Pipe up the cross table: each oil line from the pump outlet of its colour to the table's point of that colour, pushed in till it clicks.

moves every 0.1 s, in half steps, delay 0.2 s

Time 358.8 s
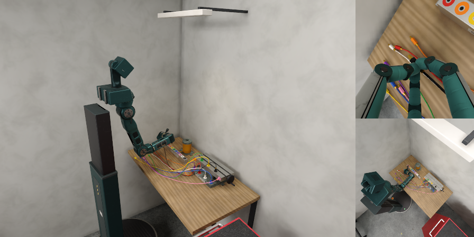C522 R468743692477582552560554441000t500501646i509505652m490506651e437714615

R550506476478482456500
R550508476478482456500
R552510475477482457500
R552510475477484457500
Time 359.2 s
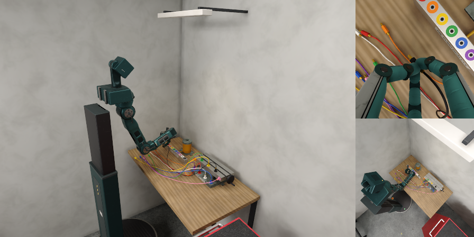C522 R479745687500593537580522444000t500501646i509505652m490506651e442712619

R550510476478484459500
R552510475478482459500
R550510473477482457500
R550508473477482457500
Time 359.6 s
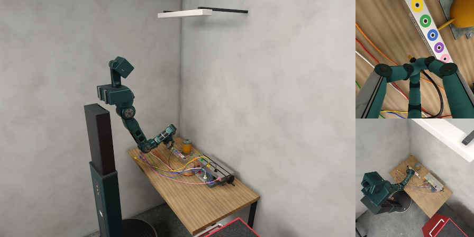C522 R491748681525594523588487454000t500501646i509505652m490506651e443711621

R551506471474482460500
R553502467472480461500
R551498465472480464500
R550496461470478465500
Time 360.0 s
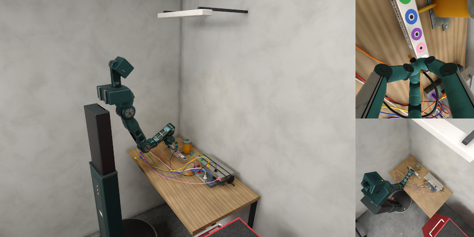C522 R503749674550586512584454472000t500501646i509505652m490506651e441712622

R554504458468478469500
R553516461469480473500
R542532475479488483500
R525540490
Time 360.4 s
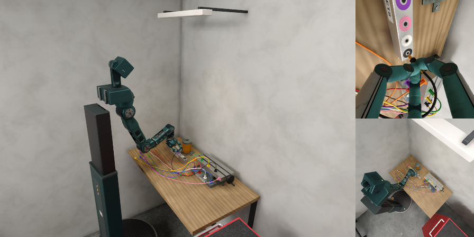C522 R515749666568574504574433498000t500501646i509505652m490506651e441712622

R512528499499500498500
hold
R499500498500500500500
hold
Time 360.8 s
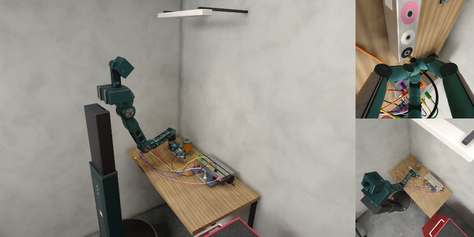C522 R519755664570572502572430502000t500501646i509505652m490506651e441712622

R500500500
R501502502
R500504503500500497500
R500506503
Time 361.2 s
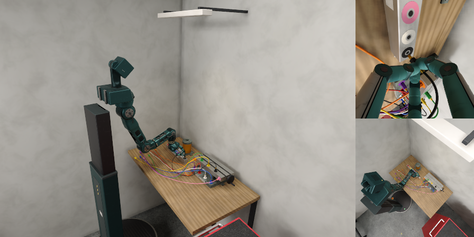C522 R519755664570572502572430502000t500501646i509505652m490506651e441712622

R500506500
R499506498
R499508498
R500510500
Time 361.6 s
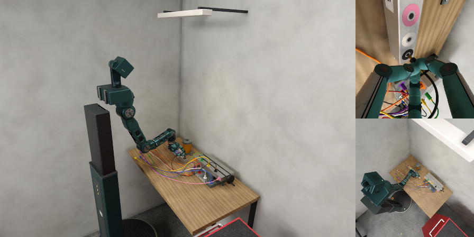C522 R519756665571571502571429502000t500501646i509505652m490506651e440712621

R500512500
R500514500
R499518498
hold
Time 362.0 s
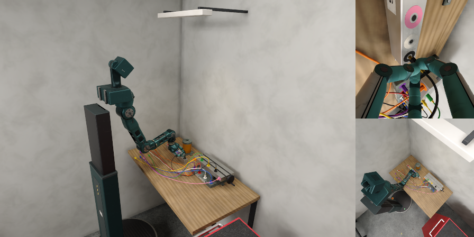C522 R519758665571570502570429502000t500501646i509505652m490506651e440712621

hold
hold
hold
R497506500t500518485i462478461m537478463
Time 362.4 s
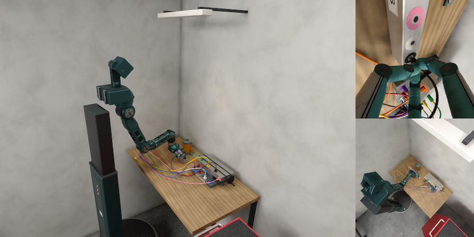C522 R519758665571570503570429502000t500502645i509505652m490506651e440712621

R497502500t500502497i479488483m521488484
R500500500t500483505i502501498m498501499
Rt500478507i510506501m491505502
Ri511506501m489506502
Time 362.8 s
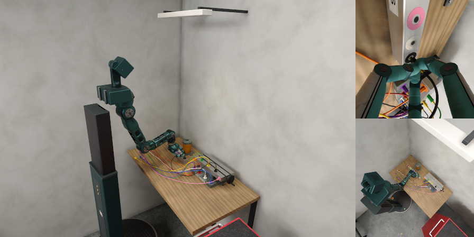C522 R519758665571571502571429502000t500498646i510505651m490506651e440712621

Ri510506502m490506502
R500494500i504502501m496502501
R502488499t500497500i500500501m500500501
R504486499t500498500i499499500m501499500
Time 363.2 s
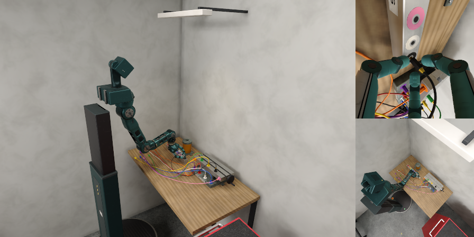C522 R519758665571571502571429502028t500480652i520512652m480512653e440712621

R506488501
R503492500
hold
hold
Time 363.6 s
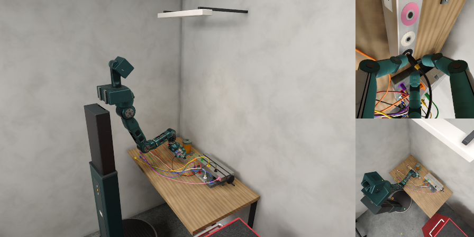C522 R519756665571571502571429502027t500478652i519511653m481511653e441712622

R500500500
Ri492495500m508495500
Ri478488487m522487487
Ri478487486m522487486
Ri479488484m521488484
Ri480488483m520488483
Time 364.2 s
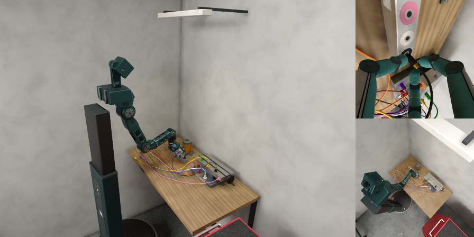C522 R519755665571571502571429502010t500478652i508504648m492504648e441712622

hold
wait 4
R500506500
R500512500
R499516498
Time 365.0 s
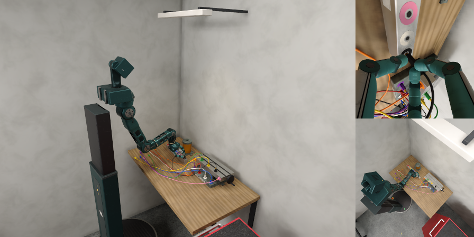C522 R520756665571570502570429502009t500478652i507504648m493504648e441712622

R497522500
R497528500
R497530500
R500526500
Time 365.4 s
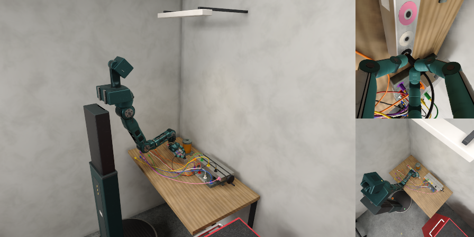C522 R520757665572570503570428501009t500478652i508504647m493504648e441712622

hold
hold
R499508498t500502500i501501501m500500501
R499496498i513507506m487507506
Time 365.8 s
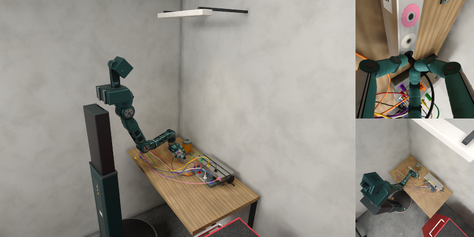C522 R520757665572569503569428501010t500478652i508504647m492504647e441712622

R500494500i515508507m485508507
Ri513508506m485509506
R499496498i502501501m497502501
R496494498i497498499m503498499
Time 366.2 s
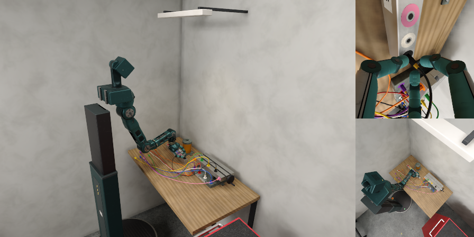C522 R520757665571571502571429502028t500480652i520512654m480512654e441712622

R482476499m505497498
R464458503501500502500
R444454513509504505500m502499499
R432464523520510512500
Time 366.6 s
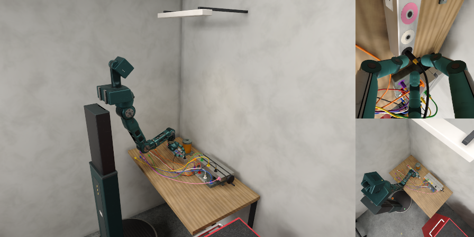C522 R516752665570571503571430502024t500480652i518510653m483510652e439712621

R432490530526514523500
R438516531526516530500
R445524530524518537500
R445524527522516538500m499500500
